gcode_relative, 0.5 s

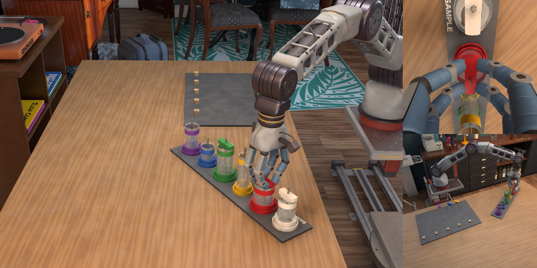R 780 553 91, 1 1 -100, 81 59 1, 10, tips 18 -11 147, 18 15 147, -18 14 146, -18 -13 147. Base. Camera 943 1577 772, -1 -88 -48, -100 0 1

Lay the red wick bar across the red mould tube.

G91 G1 X0.0 Y0.0 Z8.2 A0.0 B0.0 C0.0 S16.6
M100 (thumb) 0.0 -14.1 4.9
M100 (index) 0.0 19.2 6.3
M100 (middle) 0.0 17.0 6.0
M100 (ring) 0.0 -17.1 6.1
